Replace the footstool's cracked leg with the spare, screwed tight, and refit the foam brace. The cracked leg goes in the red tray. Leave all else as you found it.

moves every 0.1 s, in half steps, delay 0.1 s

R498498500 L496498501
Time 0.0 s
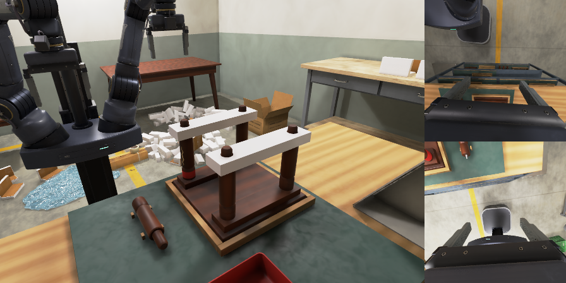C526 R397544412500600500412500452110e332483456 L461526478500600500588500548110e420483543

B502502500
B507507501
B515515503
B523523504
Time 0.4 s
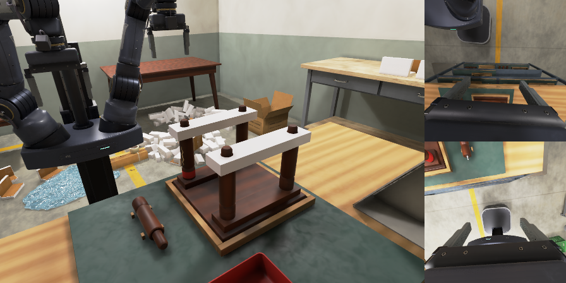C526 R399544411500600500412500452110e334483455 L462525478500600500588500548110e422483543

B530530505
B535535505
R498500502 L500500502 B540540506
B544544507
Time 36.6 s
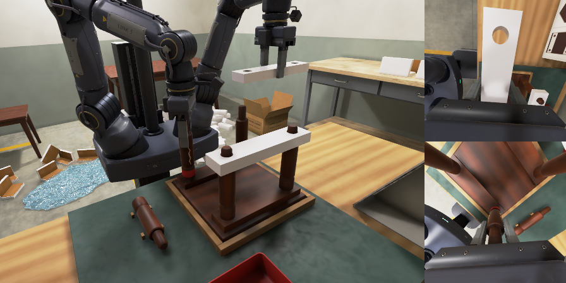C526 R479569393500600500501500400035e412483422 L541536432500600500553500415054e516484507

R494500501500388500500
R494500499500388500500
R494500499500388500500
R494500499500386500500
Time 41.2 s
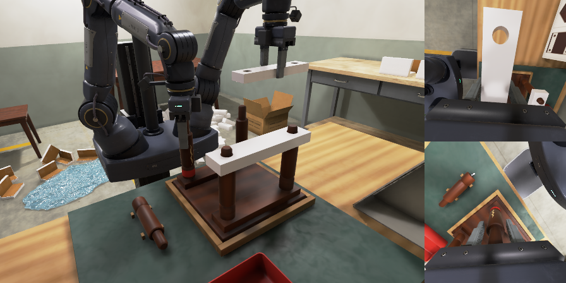C526 R479569393500600500509500600047e425482443 L541536432500600500553500415054e516484507

R498498500500502500500
R498498500500492500500
R498498500500454500500
R498498500500414500500
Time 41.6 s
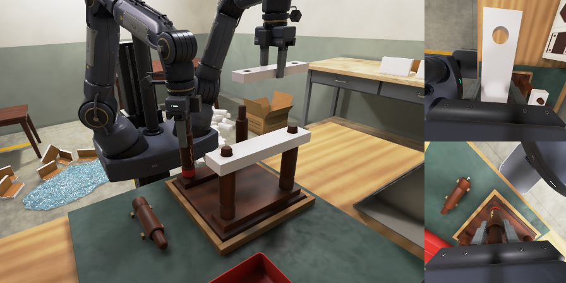C526 R479569393500600500516500599035e426482444 L541536432500600500553500415054e516484507

R498498500500392500500
R498498500500386500500
R498498502500386500500
R496498503500388500500
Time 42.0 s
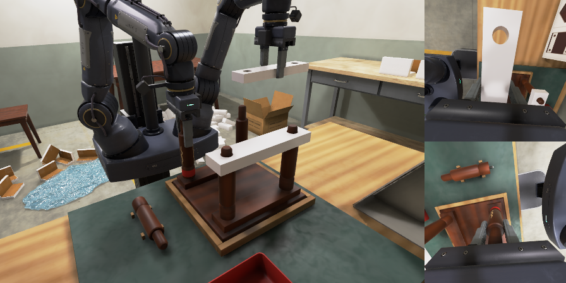C526 R479569393500600500447500585035e421481437 L541536432500600500553500415054e516484507

R496498503500388500500
R496498503500386500500
R496498503500386500500
R496498503500388500500
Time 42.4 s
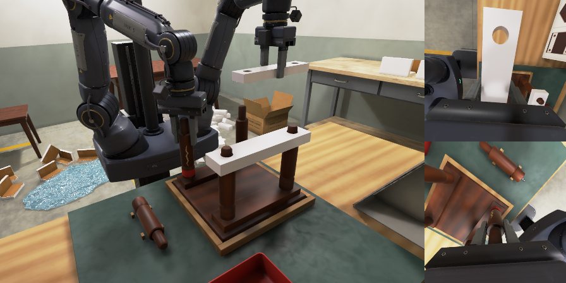C526 R479569393500600500402500518035e417481431 L541536432500600500553500415054e516484507

R495498503500384500500
R495500503500386500500
R495500503500388502500
R495500503500388502500e493504485
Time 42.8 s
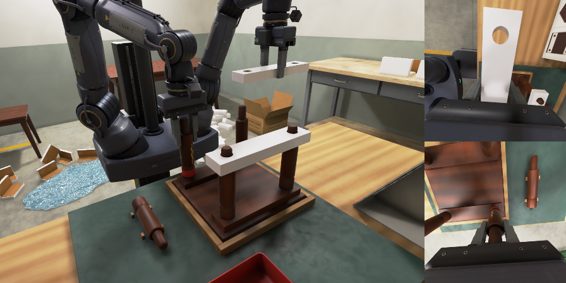C526 R479568393500600500420500440035e414481426 L541536432500600500553500415054e516483507

R495500503500388502500
R492500502500386502500
R494500501500388502500
R496500501500388502500
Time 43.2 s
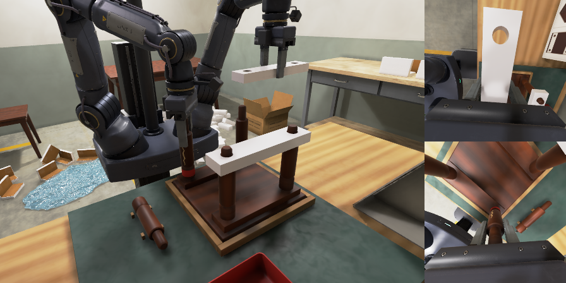C526 R479568393501600500490500400035e411482423 L541536432500600500553500415054e516484507

R496500501500388502500
R496500501500396500500
R496496501498436500500
R496494501498476500500
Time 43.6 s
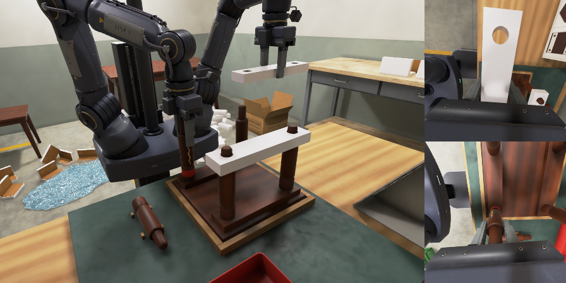C526 R479568393501600500565500424035e409484419 L541536432500600500553500415054e516484507

R496494501
R496496501500500502500
hold
hold
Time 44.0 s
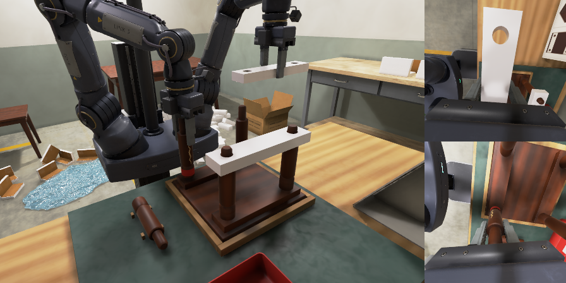C526 R479568393500600500573500432035e409484419 L540536432500600500553500415054e516484507

R498500500
R498504500498500500527
hold
R498500502500500500500
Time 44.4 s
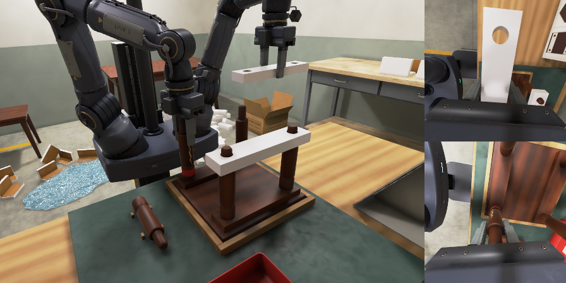C526 R479568393500600500573500432035e409484418 L541536432500600500553500415054e516484507

hold
hold
hold
hold
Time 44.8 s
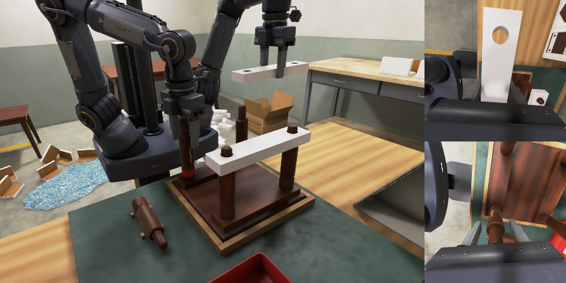C526 R479568393500600500573500432062e409484418 L540536432500600500553500415054e516484507

R498498500503502495500
R498496502510506488500
R501494504518512478500
R503492505526518468500
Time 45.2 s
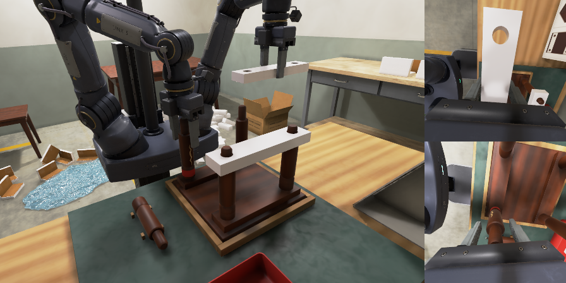C526 R479568393504600503572499430062e408484418 L541536432500600500553500415054e516484507

R503490505531520463500
R503490504534520458500
R503494504534520456500
R503498504534516456500
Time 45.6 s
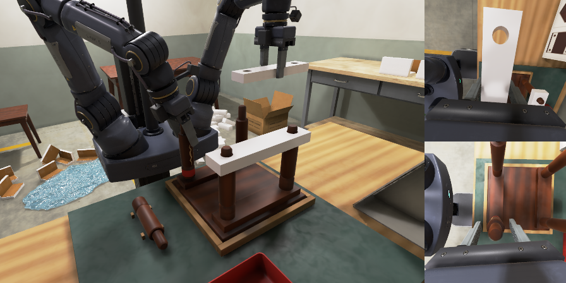C526 R480567394530593522561498421062e398484417 L540536432500600500553500415054e516484507

R501508504534510454500
R500516502535506452500e489516467
R498522502533502450500e500522451
R498524500531500451500e503532436
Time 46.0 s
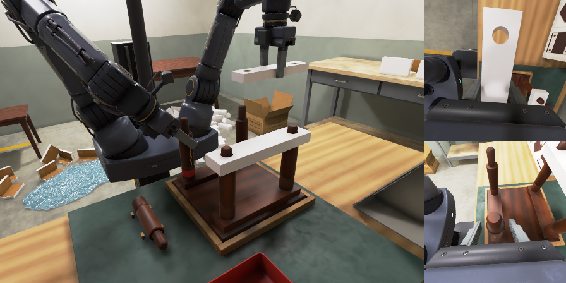C526 R481568394560570539554500416062e393486413 L540536432500600500553500415054e516484507

R498524500529500453500
R498520498526500458500
R496514501520500467500
R496508501512500479462
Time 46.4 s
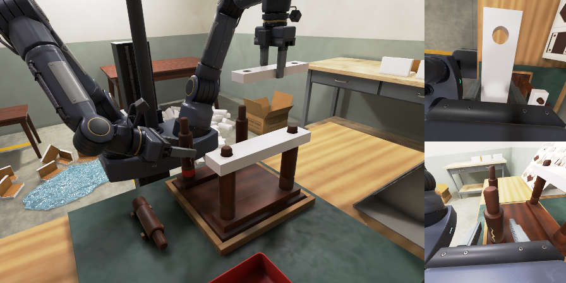C526 R480574394579537550553500416062e393494398 L540536432500600500553500415054e516484507

R498504502506500489500
hold
hold
hold
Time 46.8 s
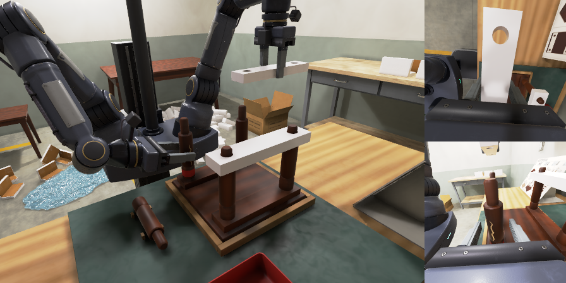C526 R480575394582525552553500415056e393499393 L540536432500600500553500415054e516483507

hold
hold
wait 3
R498486502
R498470500
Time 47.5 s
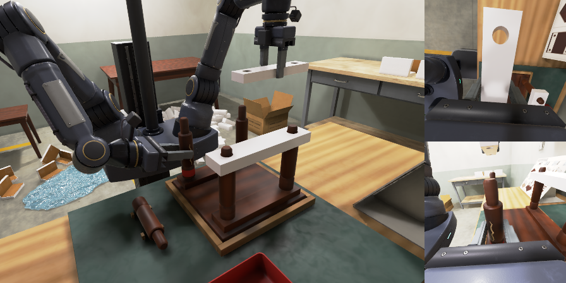C526 R480575394582526552553500415035e393499393 L540536432500600500553500415054e516484507

R497446496496500503500
R493434485493502506500
R480448453483504516500
R469472419473506528500
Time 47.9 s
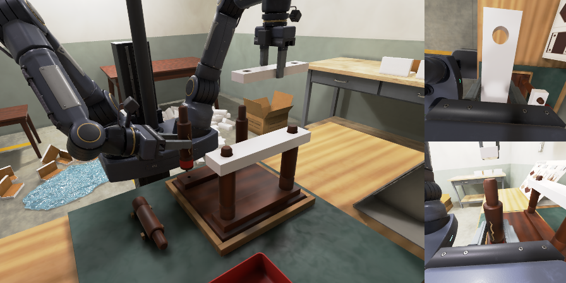C526 R479566392581529550553499415035e390493400 L540536432500600500553500415054e516483507

R460486396466508533500
R457494390463510536500
R458496386461512539500
R465498389461510539500
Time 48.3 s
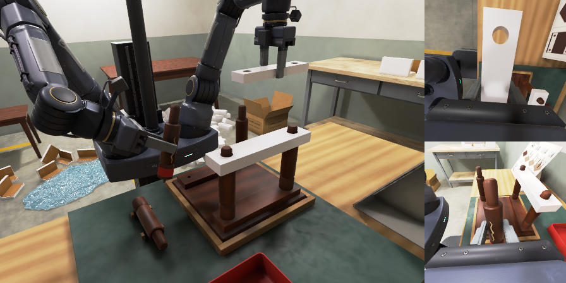C526 R472562372574557536549491414035e389490407 L540536432500600500553500415054e516484507

R474504383461510539500
R486510382461510539500
R501518384461510537500
R514524387463508536500
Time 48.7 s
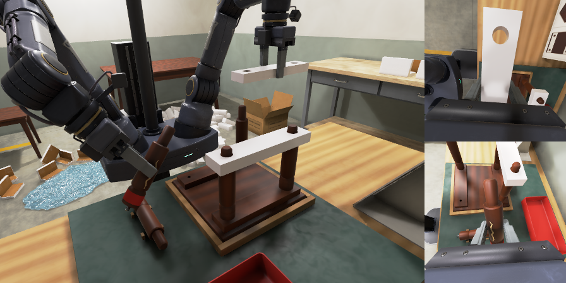C526 R466562348556582512547481414035e395490405 L540536432501600500553500415054e516484507

R527532392464508534500
R538536396466508532500e595536464
R548538404469508529500e603546467
R553540411471506528500
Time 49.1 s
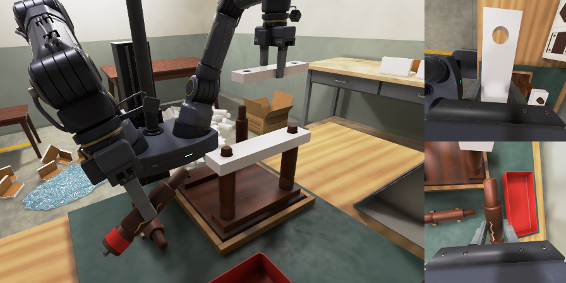C526 R471569324533593487548471417035e411496397 L540536432501600500553500415054e516484507

R556542413473506526500
R556544413473506526500
R551540418474506524500
R548538427476504521500
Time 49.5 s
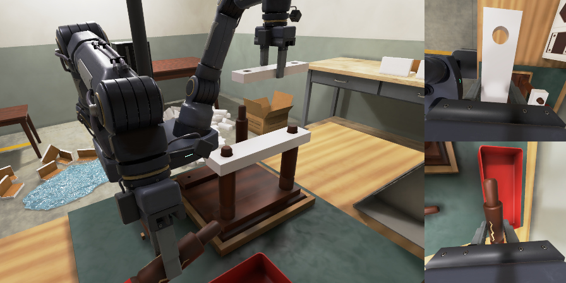C526 R482577305513594467550465421035e432510389 L540536432501600500553500415054e516484507

R535526450483504516500
R522520469488502511500
R509508486
hold
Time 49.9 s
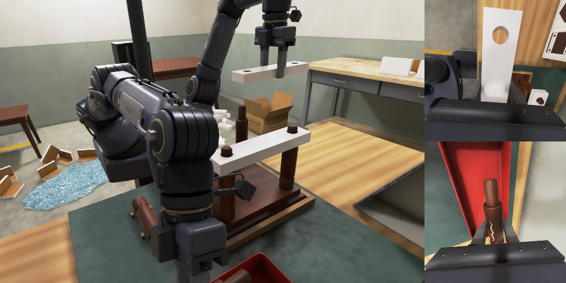C526 R490583293501589455552461424035e445529384 L541536432500600500553500415054e516484507

hold
hold
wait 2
R497498505
hold
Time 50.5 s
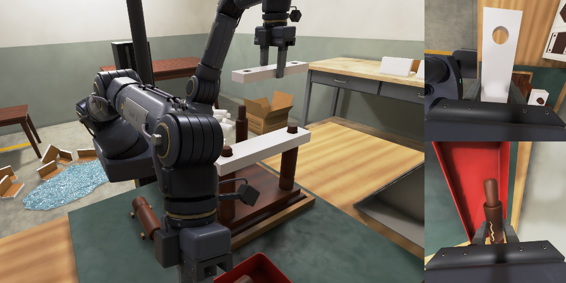C526 R491583292501589455553461424035e446531384 L540536432500600500553500415054e516484507

hold
R498498502
hold
R499500504
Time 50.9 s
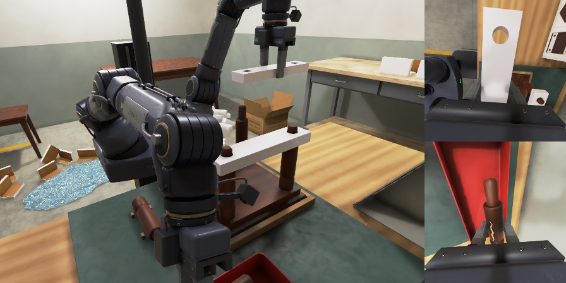C526 R490583292501589455553461424035e446531384 L540536432500600500553500415054e516484507

R503506505
R508516509498500500500
R517530511
R521540514
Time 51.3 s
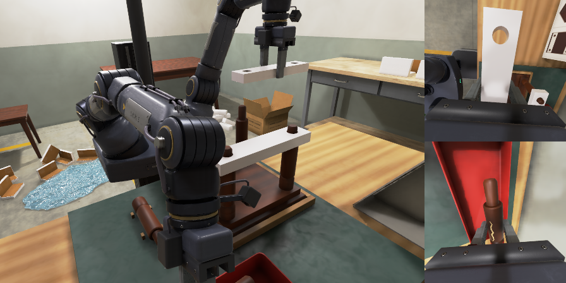C526 R491585293501589454553461425035e446531384 L540536432500600500553500415054e516484507

R519544512
R512538510
R505532505
R501530504
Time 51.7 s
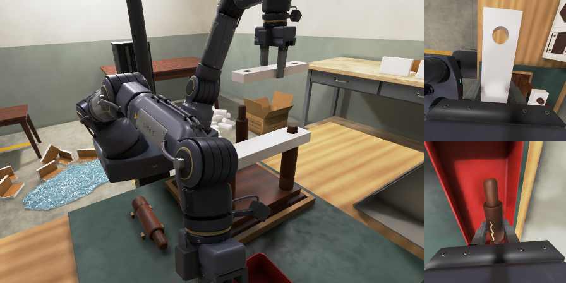C526 R496594295501589454553461425035e449534385 L541536432500600500553500415054e516484507

R498524502
R496518503500500500512
R496510503
hold
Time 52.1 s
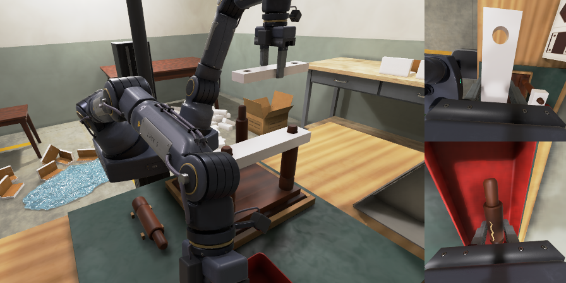C526 R496600295500589454553461425035e450535385 L540536432500600500553500415054e516484507

R498498502
hold
hold
hold
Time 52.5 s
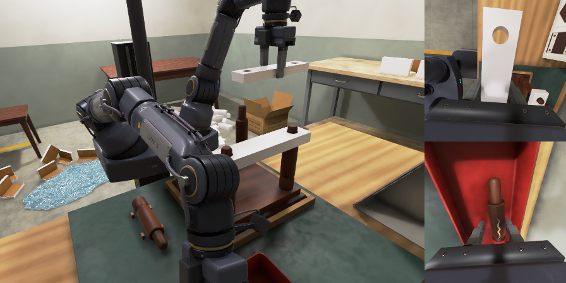C526 R496600295500589454553461425047e450535385 L541536432500600500553500415054e516484507

hold
R498486502
R497470505
R498446509
R495432515500502500523
R481430526504514499500
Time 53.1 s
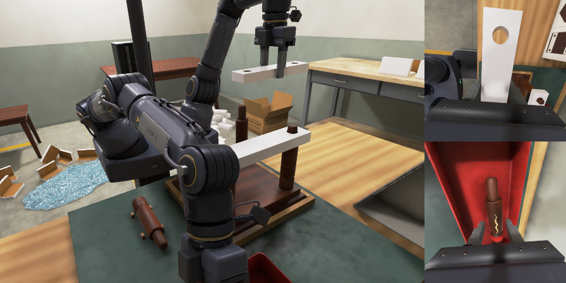C526 R496595296500589454553461425047e449533386 L541536432500600500553500415054e516484507

R463436540508530498500
R442456555514546497500
R430476565518558496500
R425486571518566498500
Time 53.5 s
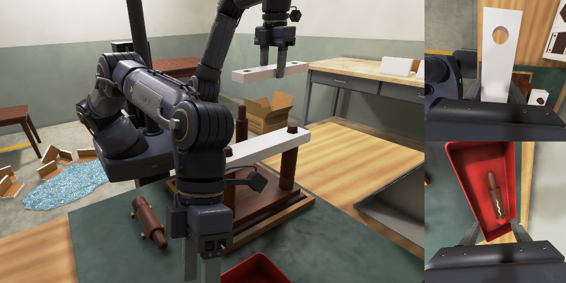C526 R489582304493591460536465414070e447521390 L541536432500600500553500415054e516484507

R430490576520566498500
R435494583520568496500e489460527
R442500585520568496500
R449504592520568496500
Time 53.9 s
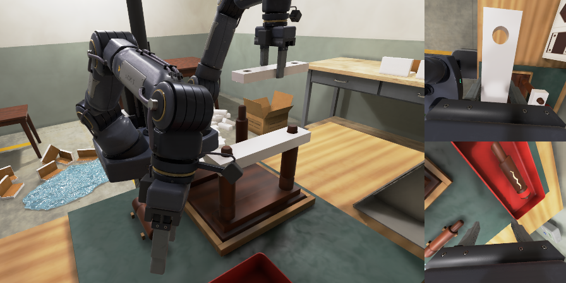C526 R475580319481596478491476403070e443511396 L540536432500600500553500415054e516484507

R455508591520566498500
R458510596520568498500
R465512597520566496500
R471514590518560496500
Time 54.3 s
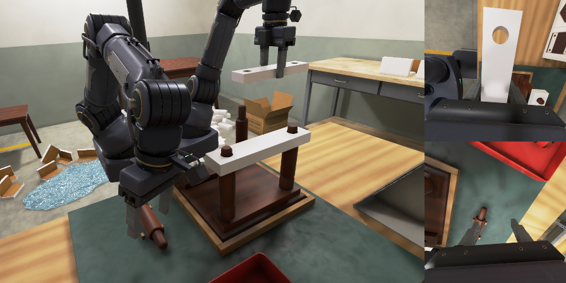C526 R465582338478598502445490417070e439503402 L540536432500600500553500415054e516484507

R476512581516554497500
R485508556512538498500
R491506535508524498500
R495504517
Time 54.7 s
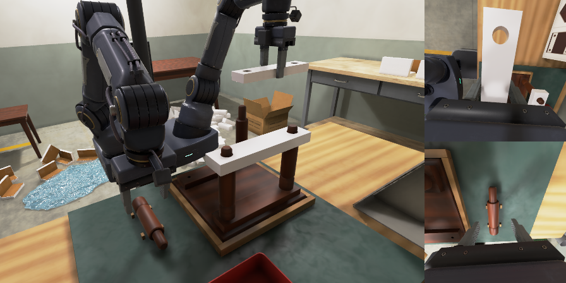C526 R460584354485597519418499443070e434497406 L540536432500600500553500415054e516484507

R497500507502504500500
hold
hold
hold
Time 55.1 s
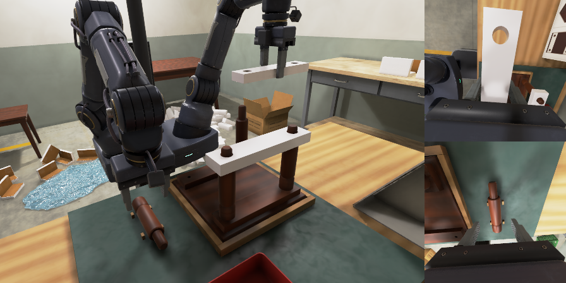C526 R460585356486597522415500447070e433497406 L540536432500600500553500415054e516484507

hold
hold
R498498500
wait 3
R496512503500500500492
R495528507
R492544512
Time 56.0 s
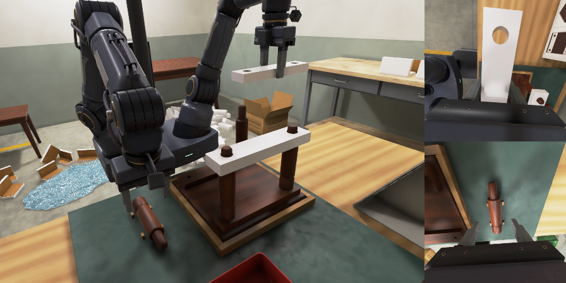C526 R460586356486597522415500447070e433497406 L540536432500600500553500415054e516484507

R489556515
R489558515
R490554512e517514494
R492544512
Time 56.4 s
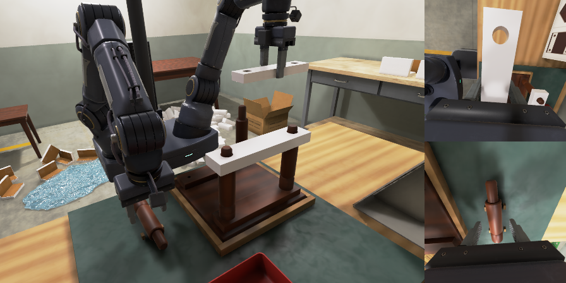C526 R458598358486596522415500447062e435499404 L540536432500600500553500415054e516484507

R494532509
R495516505
hold
hold
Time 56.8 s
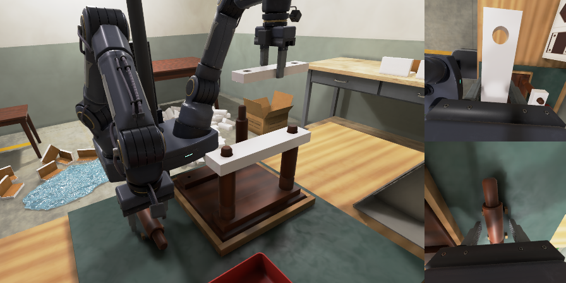C526 R457604360486597522415500447062e437500403 L540536432500600500553500415054e516484507

R500498502500498500462
hold
hold
hold
hold
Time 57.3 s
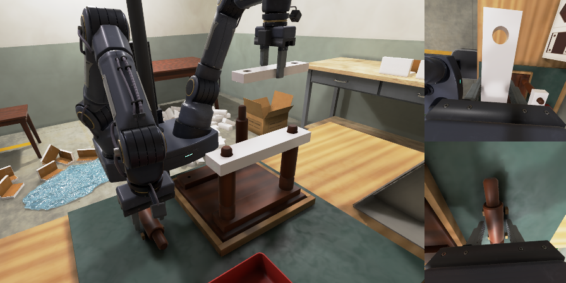C526 R457604360486596522416500446040e437501403 L540536432500600500553500415054e516484507

hold
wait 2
R498486500
R498472500
R498448502498500498500
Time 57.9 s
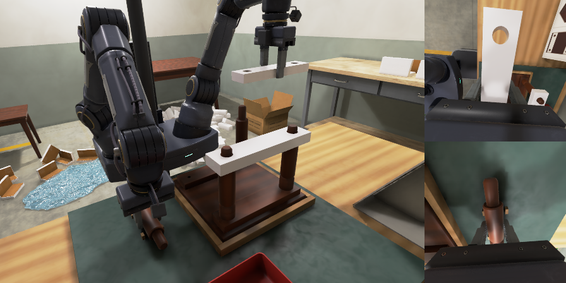C526 R457603360486596522416500446035e437500404 L540536432500600500553500415054e516484507

R499432504499498496500
R502426508496488482500
R505432513494476469500
R506442521489468457500
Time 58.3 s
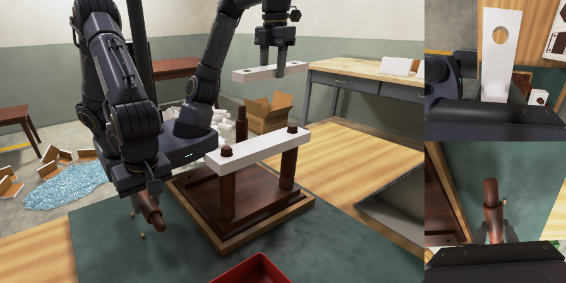C526 R458591360490597520418504443035e430494408 L541536432500600500553500415054e516484507

R507454523490466453500
R509460523490466451500
R509460523490464451500
R510458527490464451500
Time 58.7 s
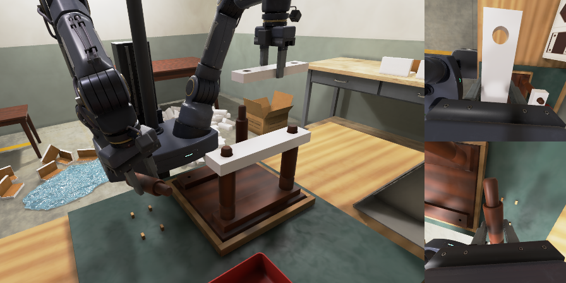C526 R460581365519597514439523424035e410486414 L540536432500600500553500415054e516484507

R510458529490464451500
R512460530488464449500
R515464532488464449500
R520468537490464449500
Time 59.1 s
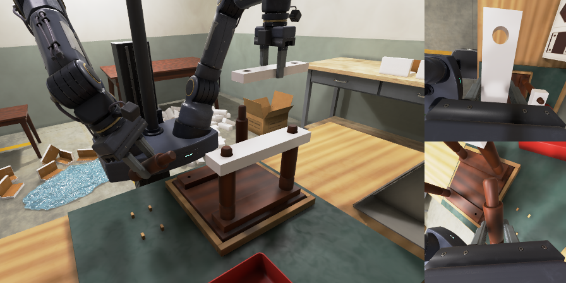C526 R462572370548586515471532410035e395484418 L540536432500600500553500415054e516484507

R524472538490464451500
R529478541488464451500
R532482545488464451500
R537490550490464451500
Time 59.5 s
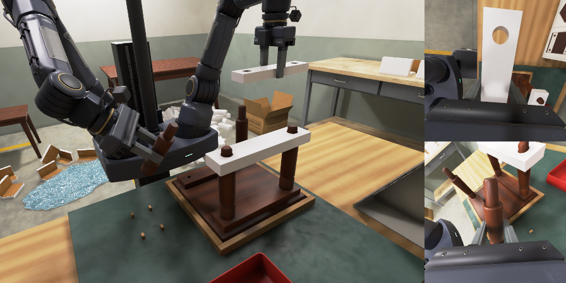C526 R467567378571565525507529404035e389484418 L540536432500600500553500415054e516484507

R541494551490464451500
R543498552488464451500e533520450
R539502549489468455500
R529512541492474463500
